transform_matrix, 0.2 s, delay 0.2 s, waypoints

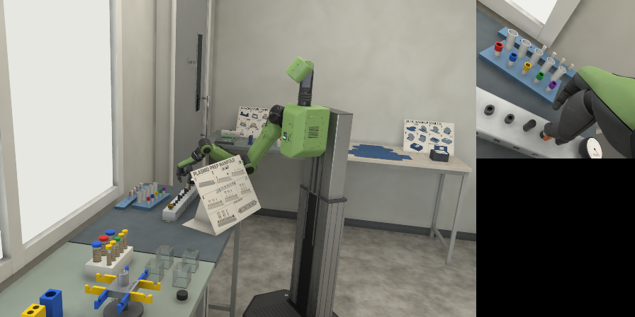R 523 -339 114, 0 0 -100, 76 -65 0, 14, tips 15 27 124, 15 68 126, 6 43 74, -10 40 66. Base. Camera 1175 1690 803, -41 -88 -25, -91 41 6
matrix: 0.646 0.764 -0.004 0.523 0.764 -0.646 -0.003 -0.339 -0.005 -0.001 -1.000 0.114; gripper: 0.014; thumb: 0.015 0.027 0.124; index: 0.015 0.068 0.126; middle: 0.006 0.043 0.074; ring: -0.010 0.040 0.066
base: 0.000 0.000 0.000

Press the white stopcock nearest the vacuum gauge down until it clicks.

matrix: 0.639 0.769 -0.002 0.518 0.769 -0.639 -0.003 -0.339 -0.004 0.000 -1.000 0.095; index: 0.015 0.068 0.125
base: 0.000 0.000 0.001
